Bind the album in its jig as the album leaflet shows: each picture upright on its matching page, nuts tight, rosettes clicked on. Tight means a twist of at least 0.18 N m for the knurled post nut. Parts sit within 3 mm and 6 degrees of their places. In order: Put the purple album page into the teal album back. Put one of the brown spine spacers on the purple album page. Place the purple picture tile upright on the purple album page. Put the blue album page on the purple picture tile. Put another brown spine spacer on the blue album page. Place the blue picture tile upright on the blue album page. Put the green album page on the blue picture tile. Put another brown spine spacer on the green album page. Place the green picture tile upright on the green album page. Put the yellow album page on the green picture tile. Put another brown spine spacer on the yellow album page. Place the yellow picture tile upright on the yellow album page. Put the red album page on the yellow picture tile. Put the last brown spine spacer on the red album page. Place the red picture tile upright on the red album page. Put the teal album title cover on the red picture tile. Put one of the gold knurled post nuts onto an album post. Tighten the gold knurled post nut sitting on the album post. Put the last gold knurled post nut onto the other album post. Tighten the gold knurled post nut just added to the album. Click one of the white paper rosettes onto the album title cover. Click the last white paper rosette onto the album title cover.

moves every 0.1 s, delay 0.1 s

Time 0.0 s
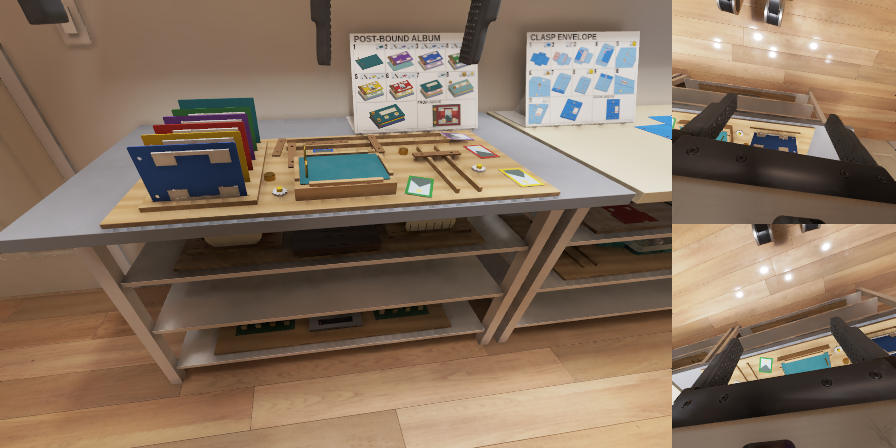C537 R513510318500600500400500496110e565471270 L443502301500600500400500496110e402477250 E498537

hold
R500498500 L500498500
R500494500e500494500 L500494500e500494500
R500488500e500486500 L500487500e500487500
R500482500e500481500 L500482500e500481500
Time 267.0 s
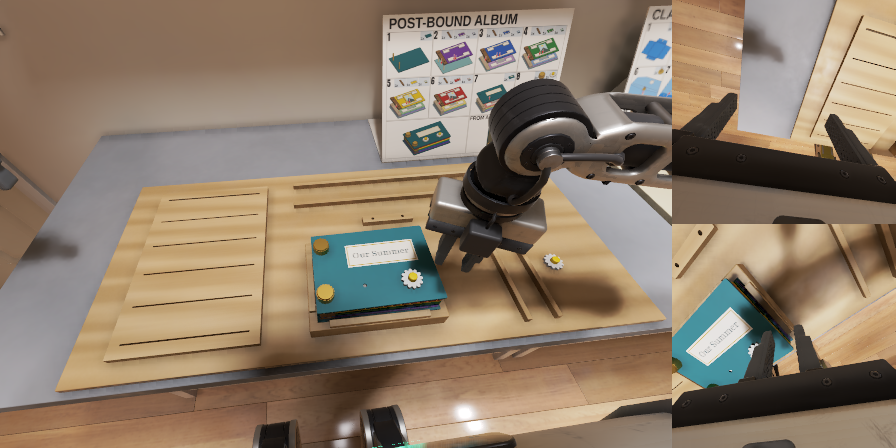C552 R542591302500600500594500466025e613538287 L381566316500600500599500511110e373522245 E493552

R564506517500463499500
R564506517500462499500
R563505517500463499500
R561505516500465499500
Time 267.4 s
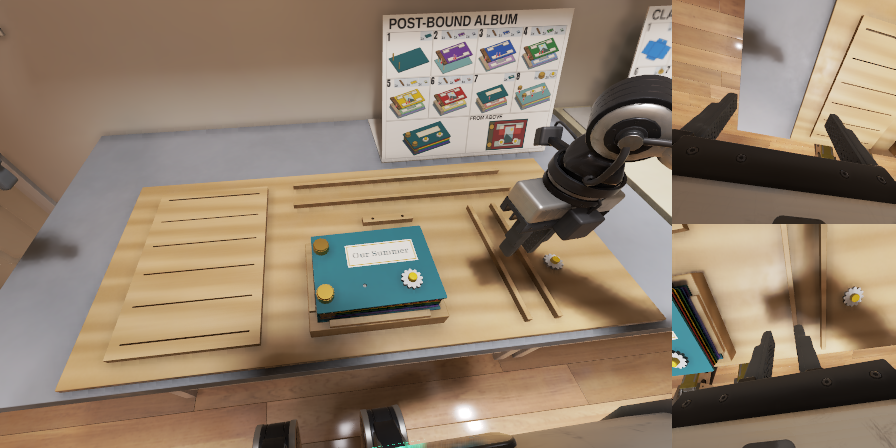C552 R573593310500600500597500525025e626533265 L381566316500600500599500511110e373522245 E493552

R554505514500469500500
R544505511500474500500
R529508508500482499500
R516511505500490499500
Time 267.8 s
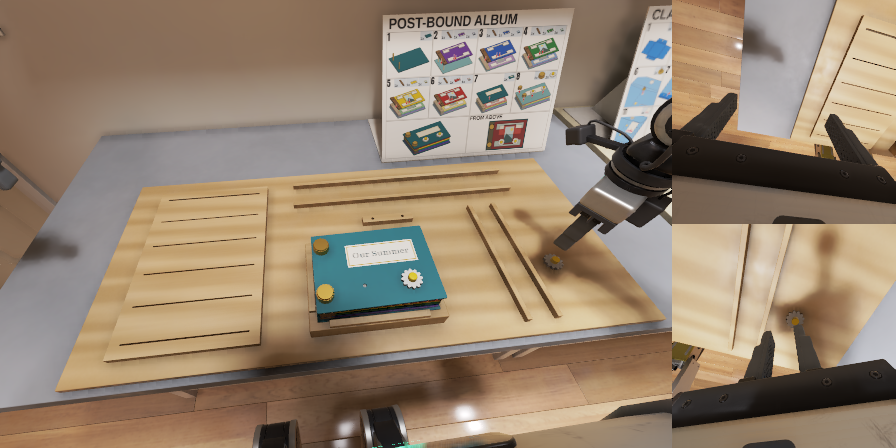C552 R594596316500600500578500562025e629530254 L381566316500600500599500511110e373522245 E493552

R507509502500495500500
hold
hold
hold
hold
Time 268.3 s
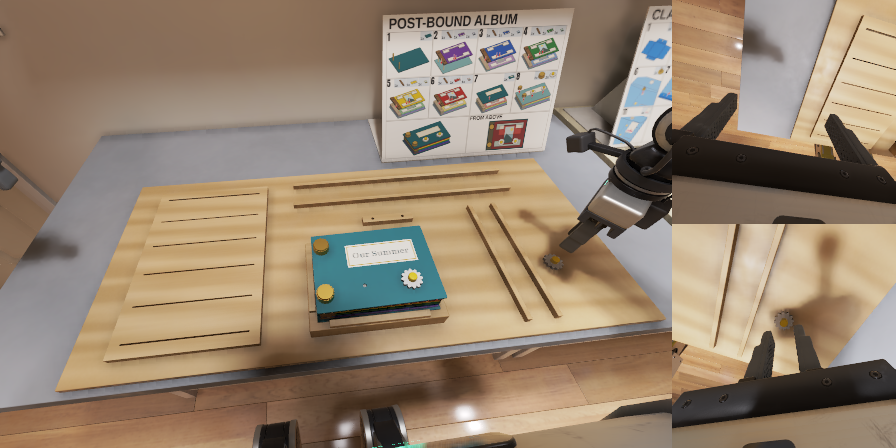C552 R597599317500600500574500567025e629530253 L381566316500600500599500511110e373522245 E493552

R501511499
R502522497
R502525497
R501522498501501500500
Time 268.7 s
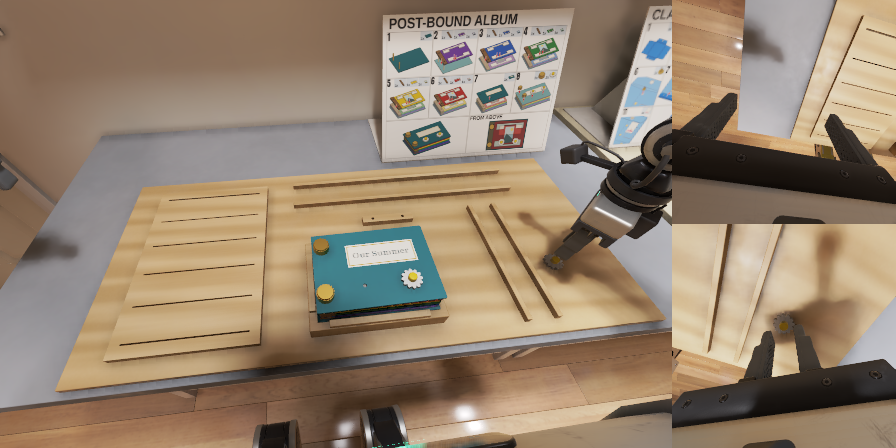C552 R598605316500600500574500567025e629530253 L381566316500600500599500511110e373522245 E493552

R500517499
R500511500
R500506500
hold
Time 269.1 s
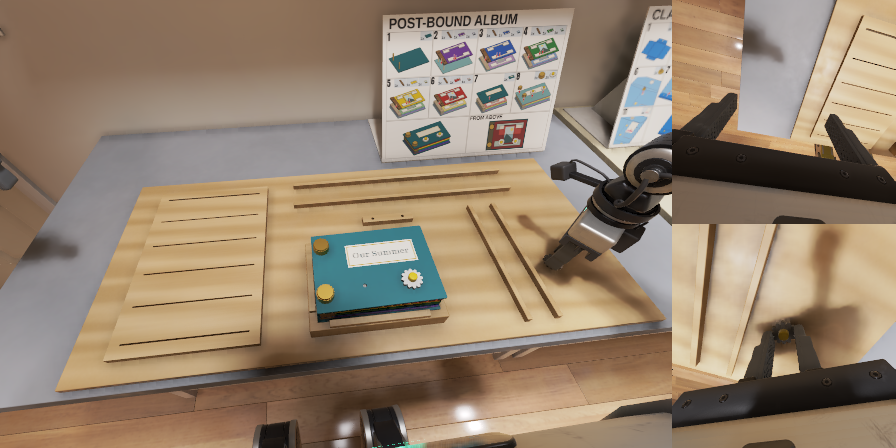C552 R598611316500600501574499567025e628531254 L381566316500600500599500511110e373522245 E493552

hold
R500500500500500500475
hold
hold
hold
